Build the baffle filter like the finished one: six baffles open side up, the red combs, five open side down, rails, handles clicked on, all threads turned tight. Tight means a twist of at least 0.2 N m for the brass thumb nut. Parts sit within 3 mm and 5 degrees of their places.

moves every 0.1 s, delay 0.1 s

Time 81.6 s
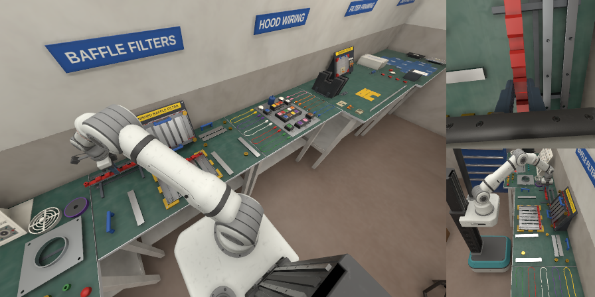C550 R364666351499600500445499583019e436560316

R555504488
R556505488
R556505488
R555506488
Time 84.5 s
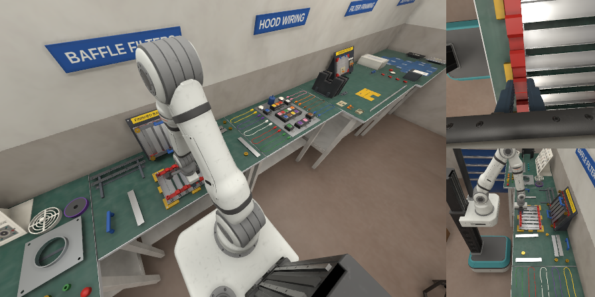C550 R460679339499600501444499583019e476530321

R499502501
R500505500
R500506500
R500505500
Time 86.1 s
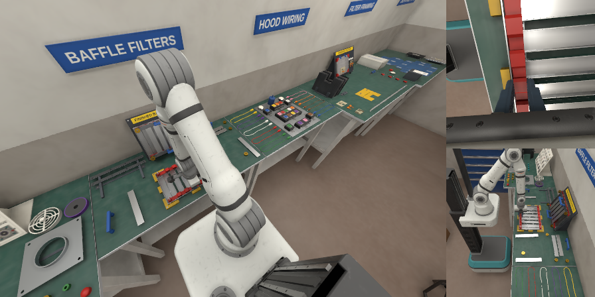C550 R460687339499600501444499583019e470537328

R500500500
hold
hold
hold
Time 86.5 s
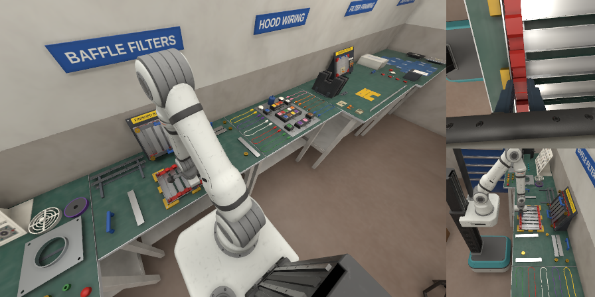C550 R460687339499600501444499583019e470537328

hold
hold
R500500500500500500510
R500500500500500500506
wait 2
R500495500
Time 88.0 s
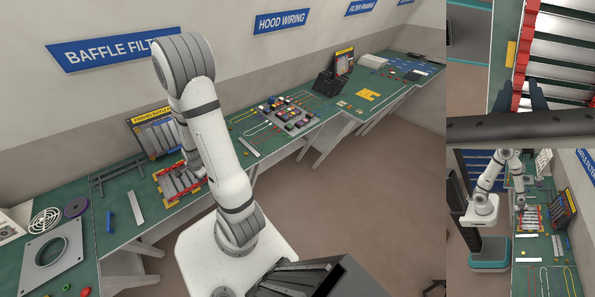C550 R468677345499600501423499563025e482529323

R519500513500480499500
R518500513500480500500
R518500514500481500500
R519500514500481500500
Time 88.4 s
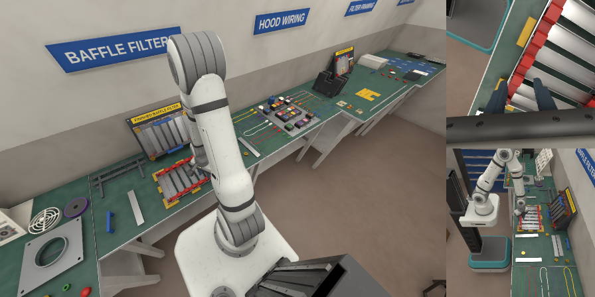C550 R476677350499600500408499538040e487529327

R519500513500480500500
R519500513500480500500
R518500513500480499500
R518500513500480499500
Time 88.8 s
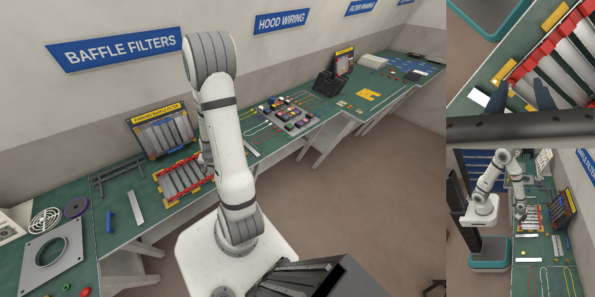C550 R484677356499600500401499510040e493530330

R518500513500480500500
R519500513500480500500
R519500513500480500500
R519500513500481500500
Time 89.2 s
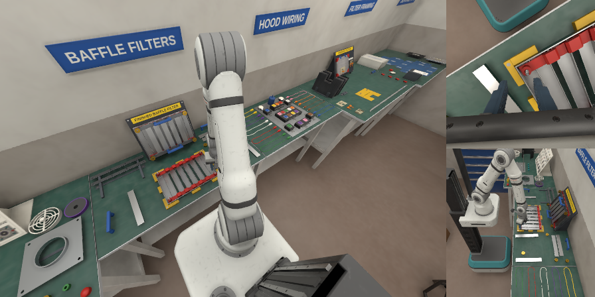C550 R492678362500600500402500481040e498531333

R519500513500481500500
R518500514501480500500
R518501513501480500500
R516504511500483500500
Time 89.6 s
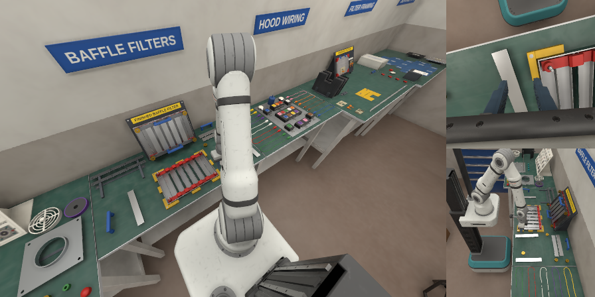C550 R500678367500600500411500454040e504532335

R512508508500488500500
R507508505500493499500
R503504502500497499500
hold
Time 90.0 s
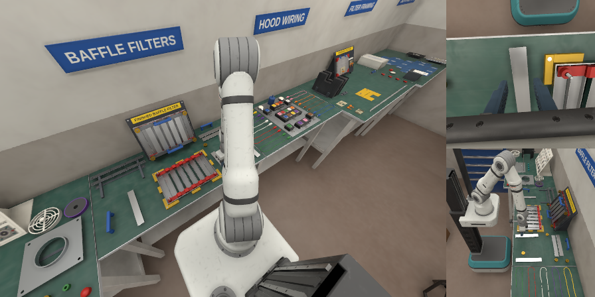C550 R505680370500600500420500440040e507534339

hold
R498505502
R496512504
R497519504
R498522503
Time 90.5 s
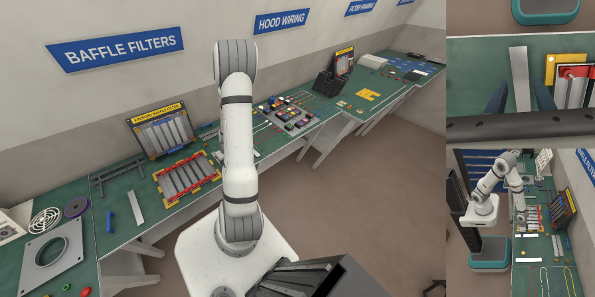C550 R504683371500600500420500440040e506536342

R499519501
R499513501
R500506500
hold
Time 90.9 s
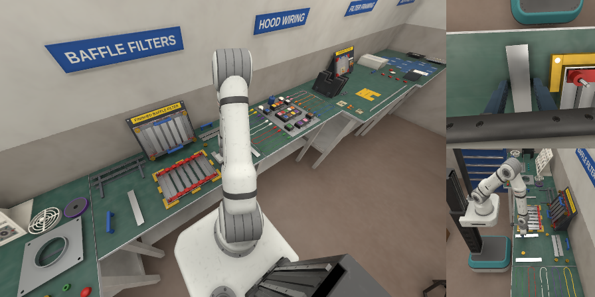C550 R503691372500600500420500440040e505542348

hold
R500500500500500500484
hold
hold
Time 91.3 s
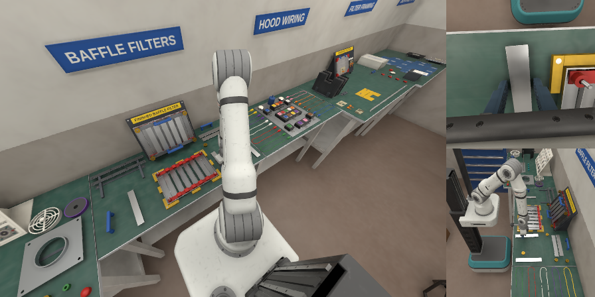C550 R503691372500600500420500440039e505543349

hold
hold
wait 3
R500491500
R499481499
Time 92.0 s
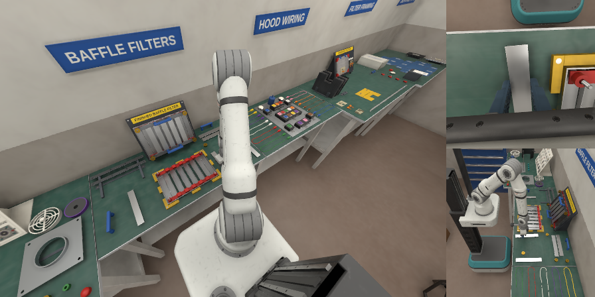C550 R503691372500600500420500440030e505543349

R492469496
R482463491
R468472485500501500500
R458486479
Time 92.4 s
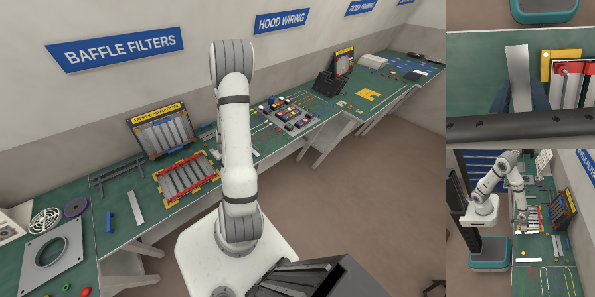C550 R500680370500600500420500440030e504534339

R453497477500501500500
R452500477500501501500
R452501476500502501500
R452501476
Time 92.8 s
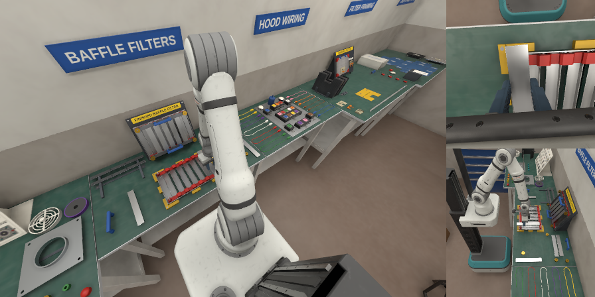C550 R481676361501600501419501441030e492531331

R451501477500501500500
R451501477
R452501477500502501500
R455501478
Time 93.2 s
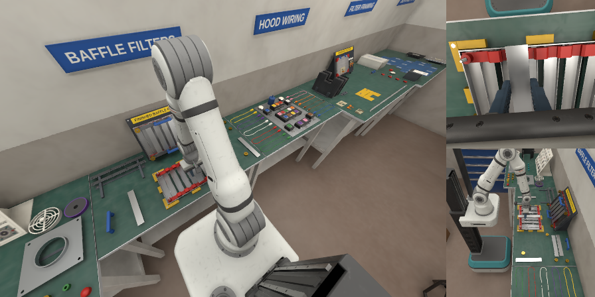C550 R461677352501600501418501443030e479531325

R464501483
R476501489
R489500495
R497500498
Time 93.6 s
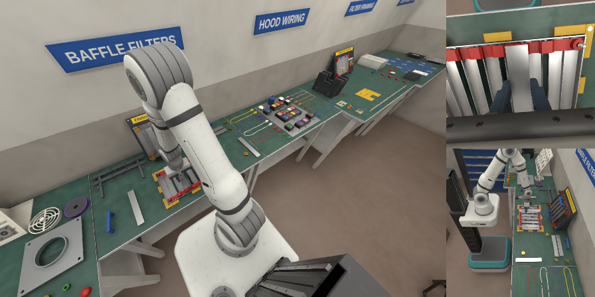C550 R445677344500600501417501444030e470532320

hold
R500500500
R500501500
R500507501500501500500
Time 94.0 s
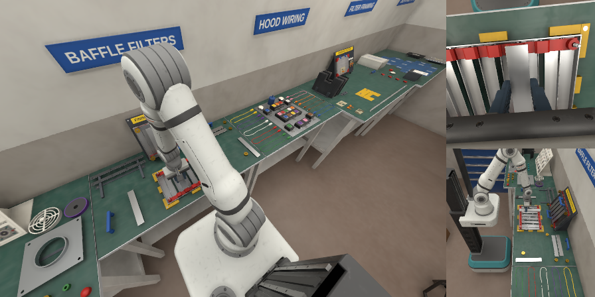C550 R444677344500600501417500444030e470532319

R500515501
R500518501
R500517500
R500514500
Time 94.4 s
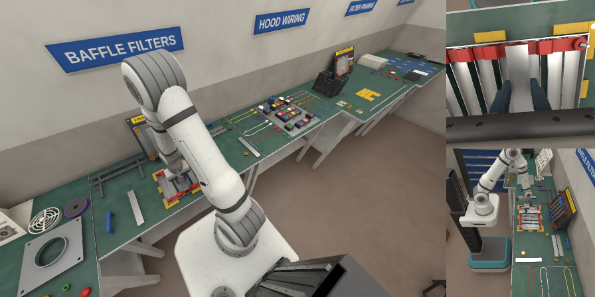C550 R445683344500600500416500445030e467536322

R500511500
R500506500
R500502500
hold
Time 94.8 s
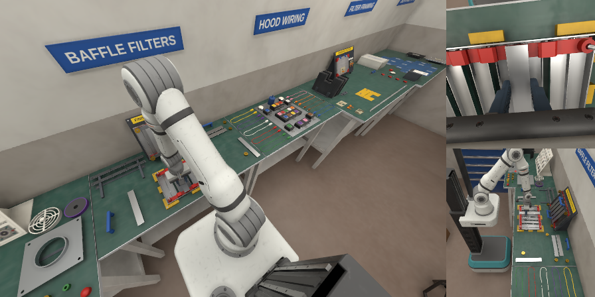C550 R444687344500600500417500445030e464539325

hold
R500500500
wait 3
R500500500500500500510
R500500500500500500503
R500497500
R500488500
R495479496
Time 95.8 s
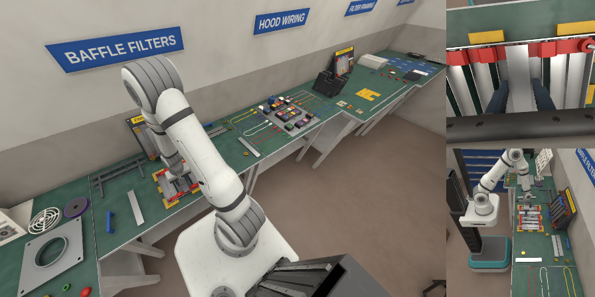C550 R444686344500600500416500445035e464539325

R484472486500499500500
R471475476
R461488469
R456501465500499500508
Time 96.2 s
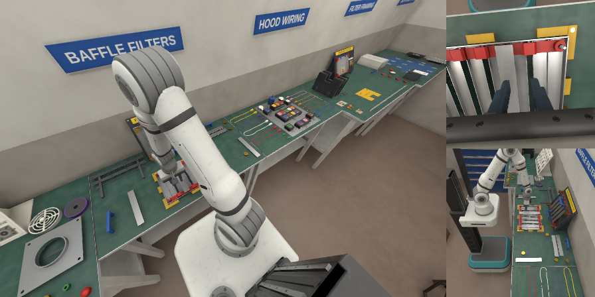C550 R438676339500600501417500444033e466533316

R455507463
R455506463
R455506463499499500500
R455506464
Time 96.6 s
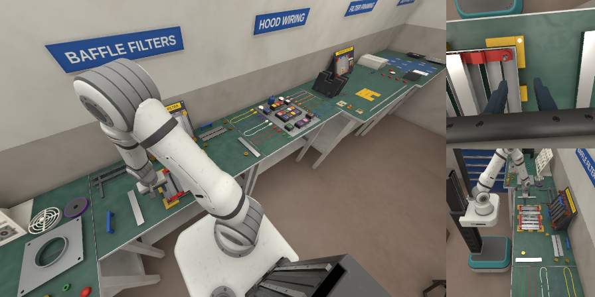C550 R419678324500600501417501444041e456535306

R455506464
R459505467
R469504474500499501500
R481503484
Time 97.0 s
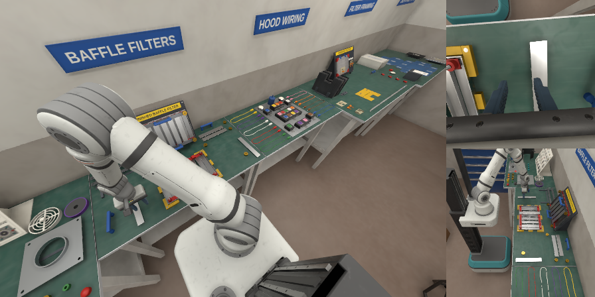C550 R401680309501600501418501443041e445541297

R492501493
R498500499499500500500
hold
hold
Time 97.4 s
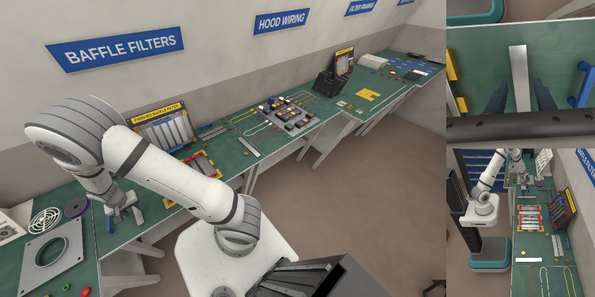C550 R395681305500600500419500442041e443543294

R499505501
R499511502
R498519503
R499522502
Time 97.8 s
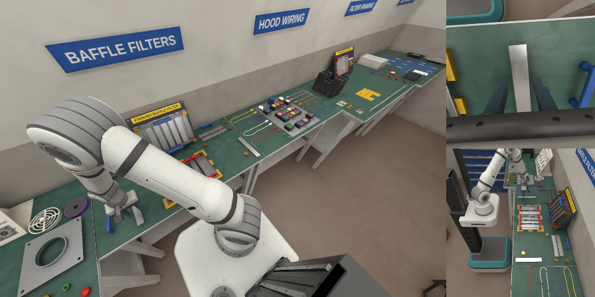C550 R395683305500600500418500442041e441544295

R499519501
R500513500
hold
hold
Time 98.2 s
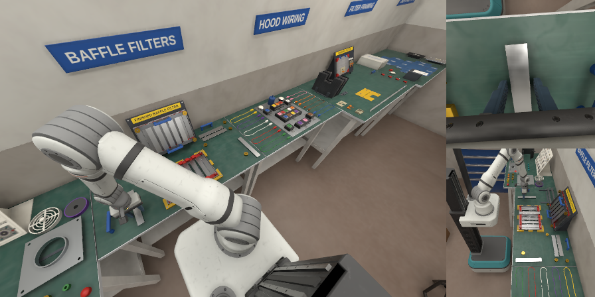C550 R395691306500600500418500442041e437550296

R500500500
R500500500500499500483
hold
hold
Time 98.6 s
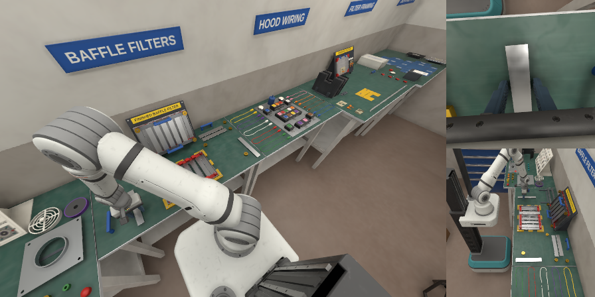C550 R395691306500600500419500441035e436550296

hold
hold
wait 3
R500492500
R501483501
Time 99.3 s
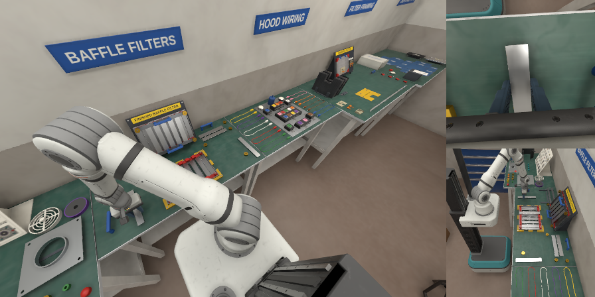C550 R395691306500600500419500441030e436550296

R508472506
R517467513500501500500
R527475522
R536488529
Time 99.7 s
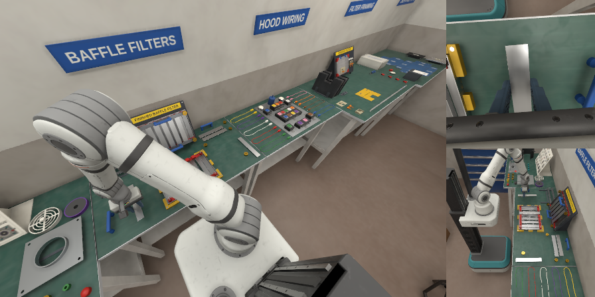C550 R399679310500600500418500442030e444542297

R539497532500501500500
R540498532
R540498532501501500500
R540498532
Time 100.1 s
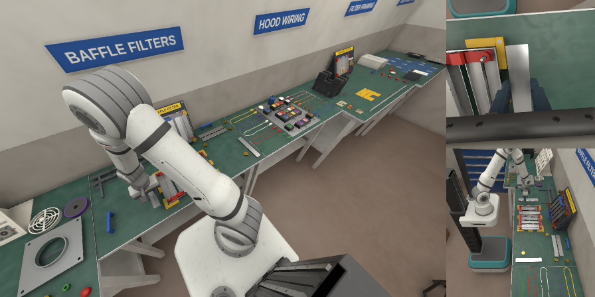C550 R416678323499600499418499443030e453537304

R539498532501501499500
R537498530
R528498523
R519499514
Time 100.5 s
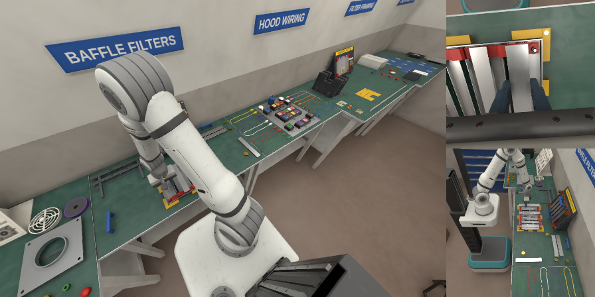C550 R432677336500600500417500444030e462534313

R508499507
hold
hold
R500500500
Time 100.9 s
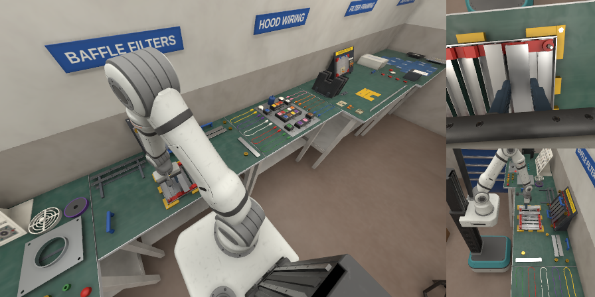C550 R435677338500600501417501444030e465533315

R500501500
R500508500
R500515500500501500500
R500518500
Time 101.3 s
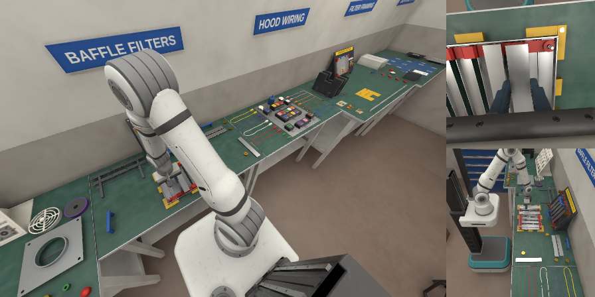C550 R435678338500600501417501444030e464534316

R500516501
R500514500
R500512500
R500507500
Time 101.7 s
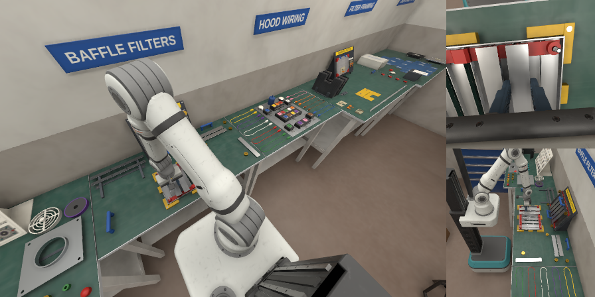C550 R435686338500600500417501445030e459539320

hold
hold
R500500500
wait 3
R500500500500500500510
R500500500500500500503
R500497500
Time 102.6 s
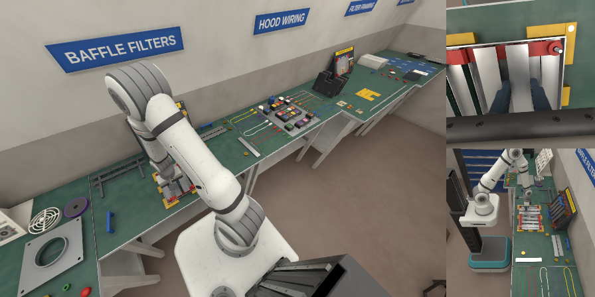C550 R435687338500600500417501445030e458540320

R500489500
R505479503
R516471509
R529472516
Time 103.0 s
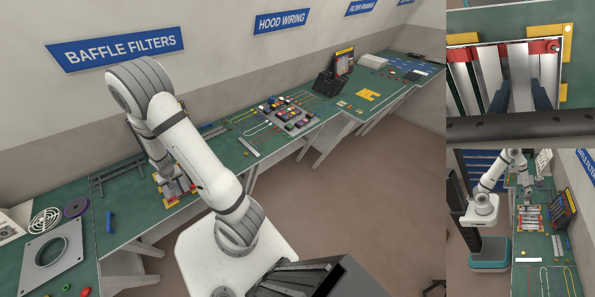C550 R436682339500600501417501444033e462537318

R541485523500499500500
R547497527500499500508
R548502528
R548502528
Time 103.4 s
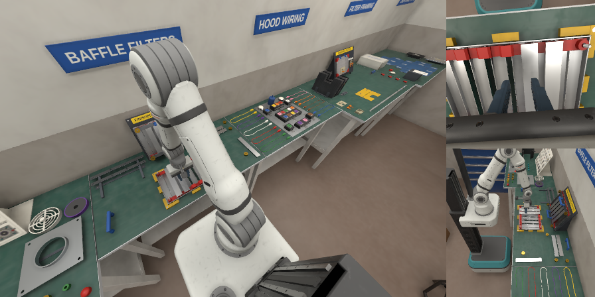C550 R452675348500600500417500444033e475531321

R549503528
R549503528500500500500
R549503529
R549502529
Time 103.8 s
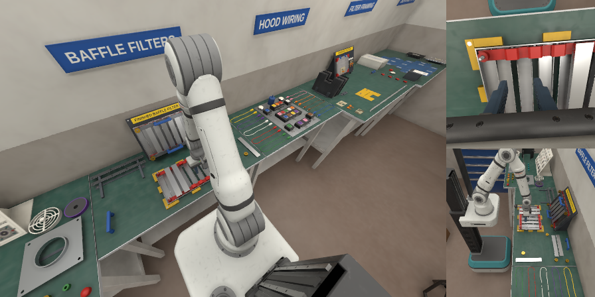C550 R472676359500600500417500444041e487531329

R549503529
R549503528
R549503529500499499500
R549503529
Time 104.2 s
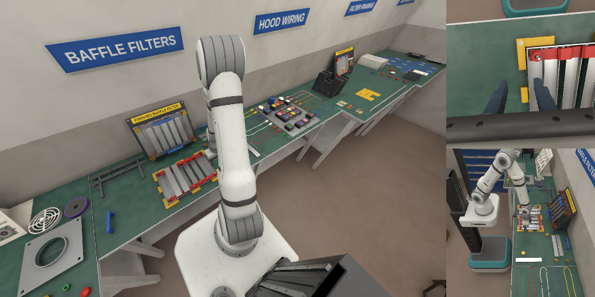C550 R493677371500600500417500444041e500533337

R549503529
R549503529
R549502529
R548503529
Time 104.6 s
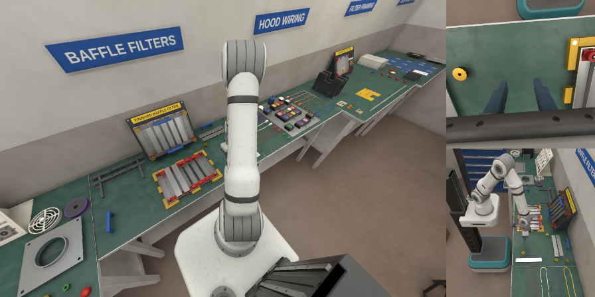C550 R514678383500600500418500443041e513536342

R548503528500500500500
R548503528
R548502528501499500500
R544502526
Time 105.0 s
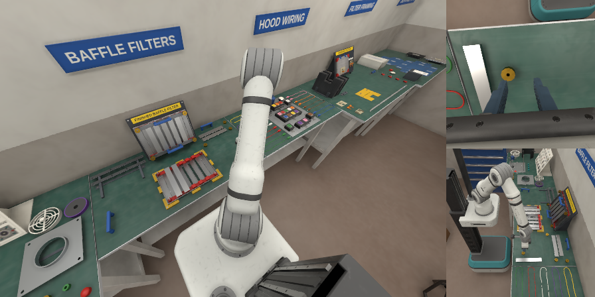C550 R534679395500600499418499443041e525542347

R533502519
R520501511
R508500505
hold
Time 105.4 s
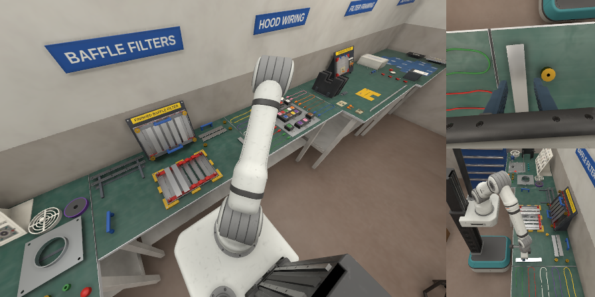C550 R549680403500600500418500442041e533547350

hold
hold
R499505501
R499512501
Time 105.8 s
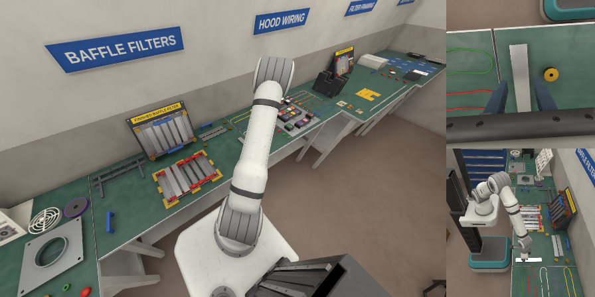C550 R549680403500600500418500442041e533547350

R498519501
R499522501
R499519501
R500513500
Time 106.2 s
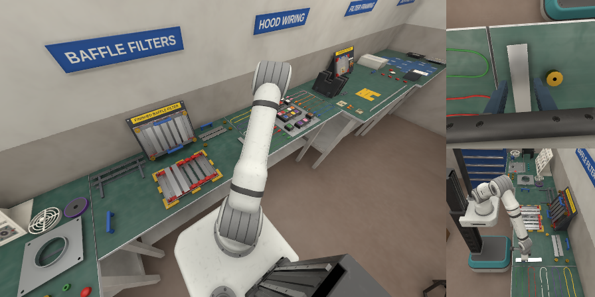C550 R549687404500600500418500442041e534552354

R500506500500500500500
hold
hold
R500499500500500500484
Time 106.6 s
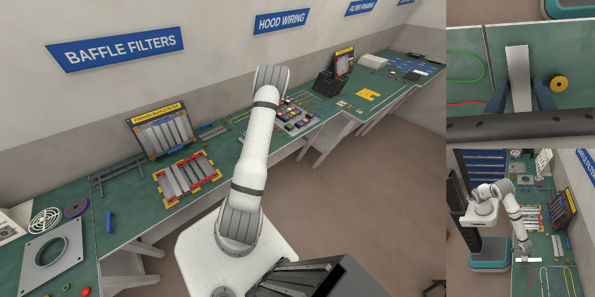C550 R549691404500600500418500442041e534554356

hold
hold
hold
hold
hold
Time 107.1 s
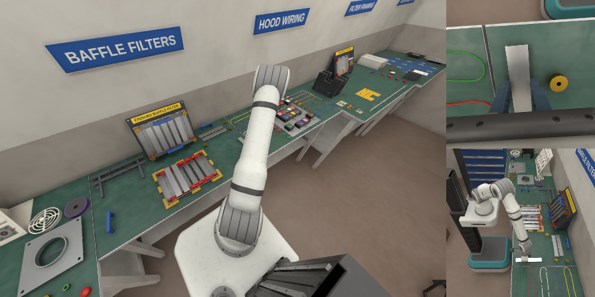C550 R549691404500600500418500442030e534554356

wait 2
R500490500
R498480499
R487470492
R474468484
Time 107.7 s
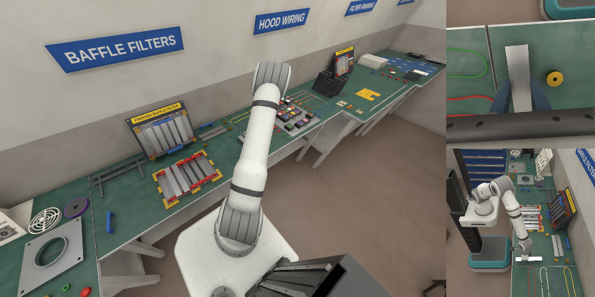C550 R548685404500600500418500442030e534551354

R461478478
R454491474
R451499472500501500500
R450499471
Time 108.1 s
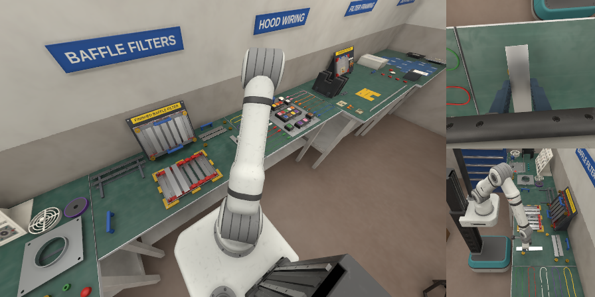C550 R531678394500600500418500442030e524541346

R450499470
R450498471
R450499472
R450499472
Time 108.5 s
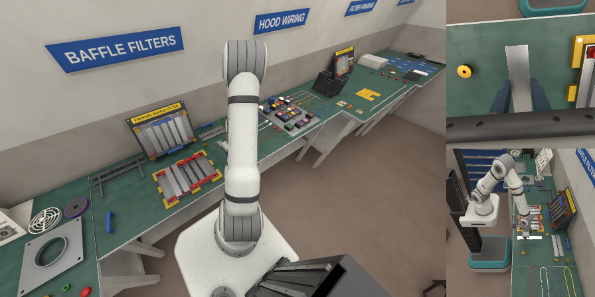C550 R510678382501600501418501443030e512536342

R451499471499501501500
R451498471
R450499471
R450499472
